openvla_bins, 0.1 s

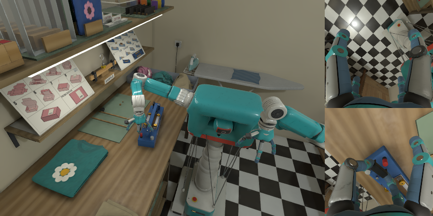R -140 134 1169, -3 81 58, 4 -58 81, 27, tips 0 -20 122, 75 0 122, 0 21 122, -79 0 121. L 407 175 829, -4 82 58, -95 -21 23, 126, tips 0 73 123, 73 0 123, 0 -73 123, -73 0 123. Base. Camera 1773, 4 -81 -58

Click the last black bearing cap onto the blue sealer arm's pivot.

129 128 128 128 132 131 26 128 128 128 128 128 128 128 128 128 128 128 128 128 128 128 128 128 128 255 128 128 128 128 128 128 128 128 128 128 128 128 128 128 128
